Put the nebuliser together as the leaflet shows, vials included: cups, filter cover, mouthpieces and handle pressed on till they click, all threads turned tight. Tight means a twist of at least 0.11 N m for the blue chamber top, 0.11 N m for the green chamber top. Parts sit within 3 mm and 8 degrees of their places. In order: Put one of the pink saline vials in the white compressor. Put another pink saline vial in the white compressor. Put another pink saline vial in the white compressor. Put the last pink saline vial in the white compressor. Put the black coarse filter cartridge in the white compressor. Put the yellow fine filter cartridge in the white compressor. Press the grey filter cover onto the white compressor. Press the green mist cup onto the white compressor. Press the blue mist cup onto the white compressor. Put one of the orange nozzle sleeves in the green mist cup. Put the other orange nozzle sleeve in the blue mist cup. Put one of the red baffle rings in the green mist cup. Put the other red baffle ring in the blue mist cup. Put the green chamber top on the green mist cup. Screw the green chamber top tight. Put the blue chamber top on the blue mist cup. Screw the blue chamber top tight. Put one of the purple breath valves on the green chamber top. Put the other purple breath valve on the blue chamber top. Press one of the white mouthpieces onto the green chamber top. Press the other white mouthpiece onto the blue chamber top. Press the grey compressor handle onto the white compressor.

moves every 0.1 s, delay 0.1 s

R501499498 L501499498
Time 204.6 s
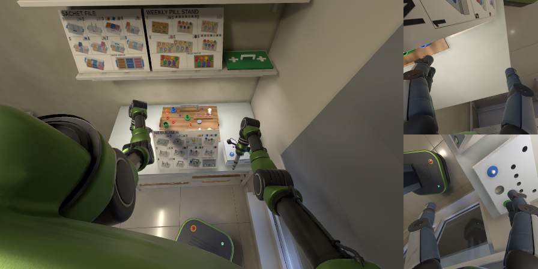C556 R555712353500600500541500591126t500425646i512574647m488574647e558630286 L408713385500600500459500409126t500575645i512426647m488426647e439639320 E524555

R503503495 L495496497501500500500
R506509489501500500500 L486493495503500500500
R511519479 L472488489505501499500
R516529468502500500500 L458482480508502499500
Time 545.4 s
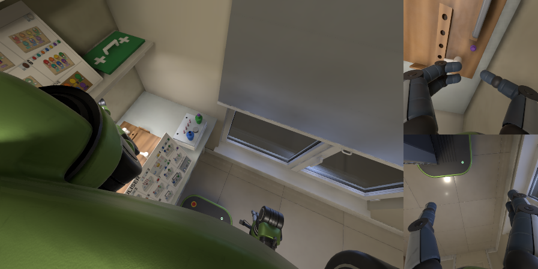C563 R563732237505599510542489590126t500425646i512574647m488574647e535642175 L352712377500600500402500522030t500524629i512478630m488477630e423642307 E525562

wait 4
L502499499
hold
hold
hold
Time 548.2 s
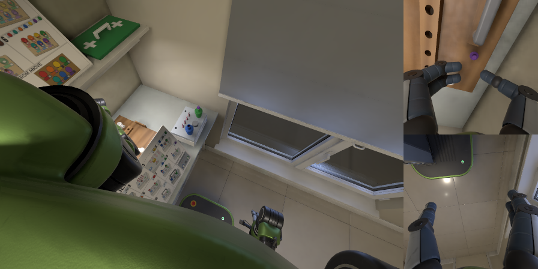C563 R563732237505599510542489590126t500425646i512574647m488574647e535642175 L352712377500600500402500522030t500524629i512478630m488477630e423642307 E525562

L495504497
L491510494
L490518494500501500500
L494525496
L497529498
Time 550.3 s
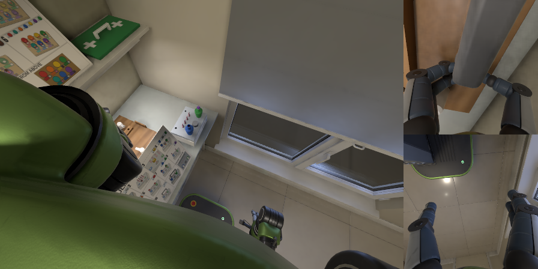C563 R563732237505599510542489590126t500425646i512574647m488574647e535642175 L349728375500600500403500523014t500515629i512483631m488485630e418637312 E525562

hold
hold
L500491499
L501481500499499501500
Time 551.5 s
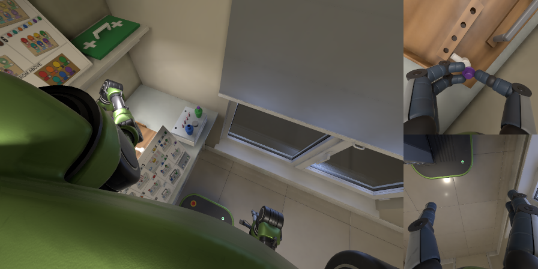C563 R563732237505599510542489590126t500425646i512574647m488574647e535642175 L370699384489597479404484478013t500514629i512483631m488486631e430634323 E525562

L567478537516464509500
L564484541522466508500
L560489544526468507500
L556492546528469506500
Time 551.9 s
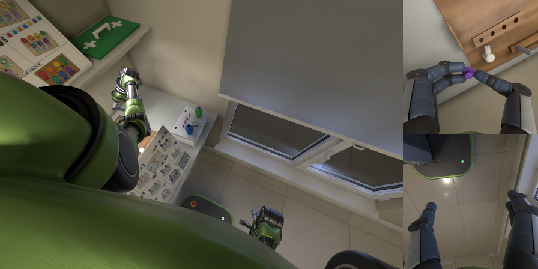C563 R563732237505599510542489590126t500425646i512574647m488574647e535642175 L390693398484599495421484440013t500514629i512483631m488486631e438632328 E525562

L552492545529470505500
L550491544529470504500
L548490540529470503500
L547489537529469502500
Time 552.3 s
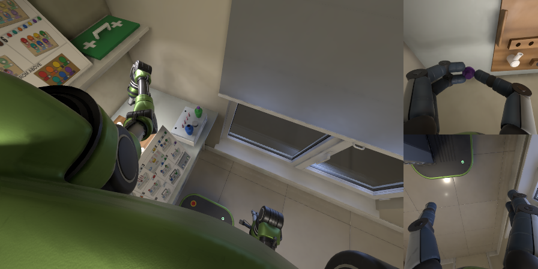C563 R563732237505599510542489590126t500425646i512574647m488574647e535642175 L407691413476595520446504416013t500514629i512483631m488486631e444631332 E525562

L546489531528468501500
L546488527527467500500t500498499i500503498m500503498
L545488521525467498500
L544488516524466497500
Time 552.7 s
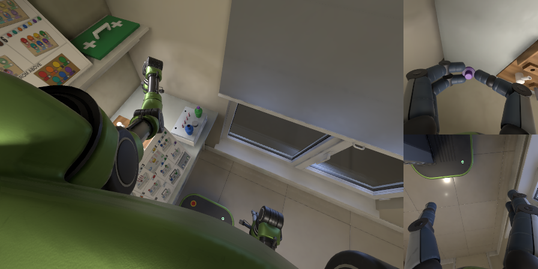C563 R563732237505599510542489590126t500425646i512574647m488574647e535642174 L421687423465586537479531407013t500515629i512483630m488486630e451631332 E525562

L544489510522465496500
L544490504521463495500
L544491498519463493500
L544492492517462492500
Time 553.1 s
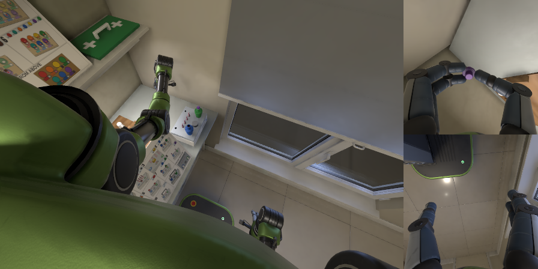C563 R563732237505599510542489590126t500425646i512574647m488574647e535642174 L435684426453578540517553417013t500515629i512483630m488486630e457632331 E525562

L543493486515461491500
L544495480513461490500
L544497473510461489500
L545497467508461488500
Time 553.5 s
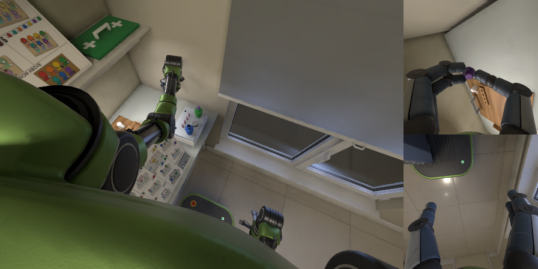C563 R563732237505599510542489590126t500425646i512574647m488574647e534642174 L449682420446578531554561441013t500515629i512483630m488486630e461635328 E525562

L545498461506460487500
L546498455505461485500
L546498447503461483500
L545498441501463480500
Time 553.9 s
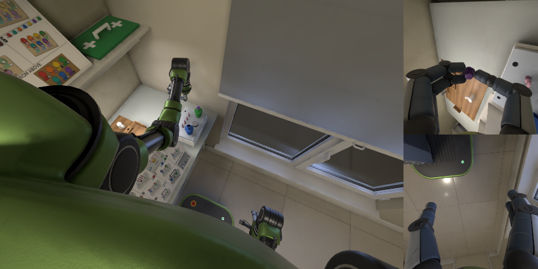C563 R563732237504599510542489590126t500425646i512574647m488574647e534642174 L464682407449585512581552475013t500515629i512483630m488486630e464640320 E525562

L542496434499466477500
L539493429498471475500
L532490426498478474500
R500500499 L525488428499485474500
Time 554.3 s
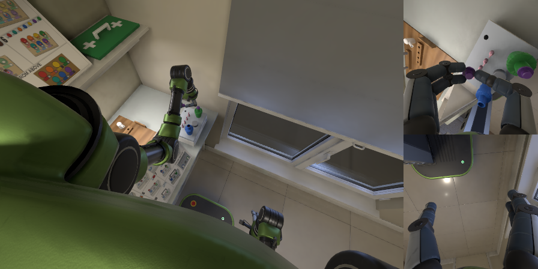C563 R563732237504599510542489590126t500425646i512574647m488574647e534642175 L477681385471596498596529505013t500515629i512483630m488486630e462649304 E525562

L518490434501491476500
L512494443502496479500
L507503457503499485500i500502500
L504512471503500490500
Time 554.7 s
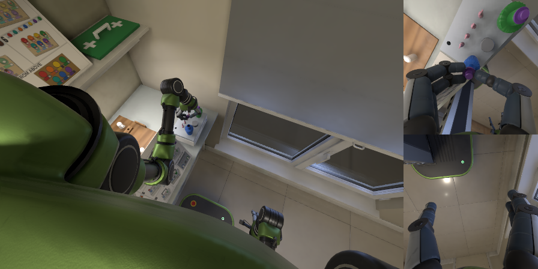C563 R563732237505599510542489590126t500425646i512574647m488574647e535642175 L483679366495600499599505513013t500515629i512483630m488486630e458655286 E525562

L501517484502501494500
L500518492
L500513497
hold
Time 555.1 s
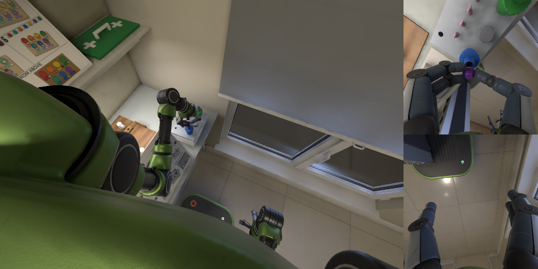C563 R563732237504599510542489590126t500425646i512574647m488574647e534642175 L483684362500600500599500512013t500515629i512483630m488486630e457656279 E525562

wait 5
L499500499
hold
hold
hold
hold
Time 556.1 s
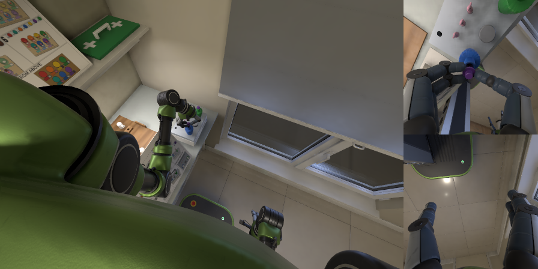C563 R563732237504599510542489590126t500425646i512574647m488574647e534642175 L483685362500600500599500512013t500515629i512483630m488486630e457656278 E525562

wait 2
L500502499499500500500
L500504499
L500506499
L500506499
L500505499
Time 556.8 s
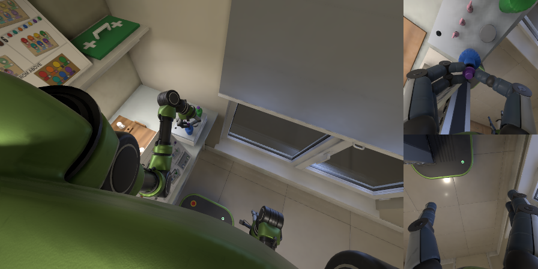C563 R563732237504599510542489590126t500425646i512574647m488574647e534642175 L483687362500600499599500512013t500515629i512483630m488486630e457656278 E525562

L500504499
L500504499
hold
hold
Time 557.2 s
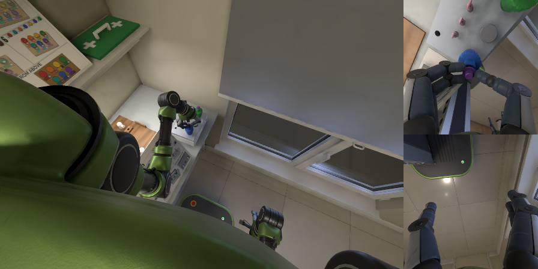C563 R563732237504599510542489590126t500425646i512574647m488574647e534642175 L483688362500600499599500512013t500515629i512483630m488486630e457656278 E525562

hold
Lt500498499i500502499m500502499
Lt500499500i500501500m500501500
Lt500501500i500499500m500499500
Lt500502500i500497500m500498500
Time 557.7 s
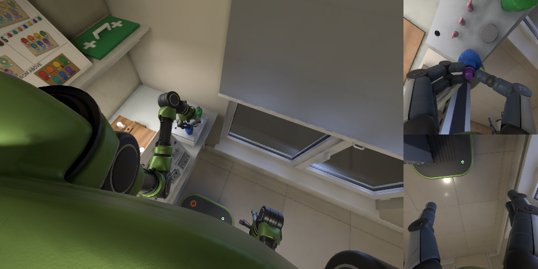C563 R563732237504599510542489590126t500425646i512574647m488574647e534642175 L483688362500600499599500512014t500515629i512483630m488486630e457656278 E525562

Lt500503500i500496500m500496500
Lt500504500i500496500m500496500
Lt500504500m500496500
Li500500501
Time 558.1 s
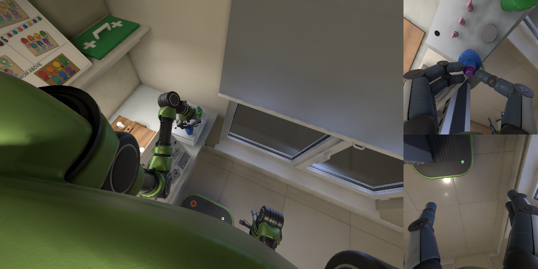C563 R563732237504599510542489590126t500425646i512574647m488574647e534642175 L483688362500600499599500512021t500519629i512479630m488482630e457656278 E525562

Lt500502500i500501500m500498500
Li500501500
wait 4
Lt500502503i500498503m500498503
Lt500514512i500487511m500487511
Lt500533517i500467517m500467517
Lt500545514i500459514m500459514
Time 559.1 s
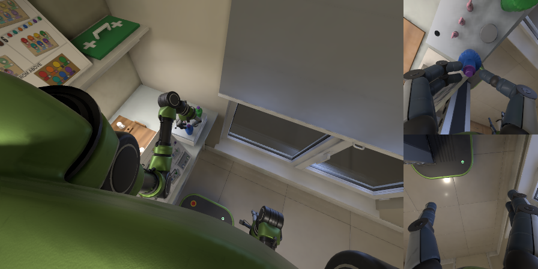C563 R563732237504599510542489590126t500425646i512574647m488574647e534642175 L483688362500600499599500512039t500529637i512473638m488473638e457656278 E525562

Lt500539505i500464506m500464506
Li500479500m500479500
Lt500510498i500487498m500487498
hold
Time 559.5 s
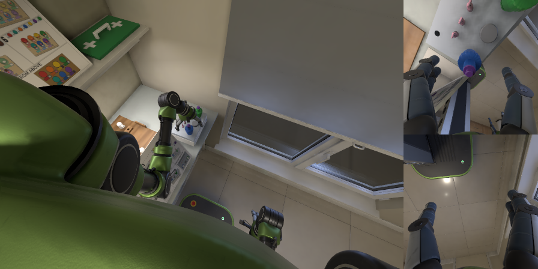C563 R563732237504599510542489590126t500425646i512574647m488574647e534642175 L483688362500600499599500512124t500572646i512432648m488432648e457656278 E525562

hold
L500491500
L500483502500499501500
L501477509500499502500
